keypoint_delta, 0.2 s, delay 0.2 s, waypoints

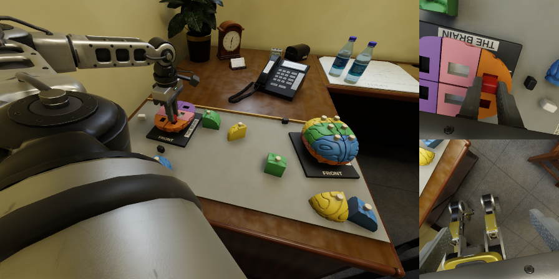R 307 128 -64, 0 100 0, 58 0 -81, 110. L -127 376 496, 0 100 0, -32 0 -95, 21. Base. Head 54 45. Camera 1231, 0 71 71, 100 0 0

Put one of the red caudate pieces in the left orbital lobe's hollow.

R500500501 L502506498507500520493500480 B499500500
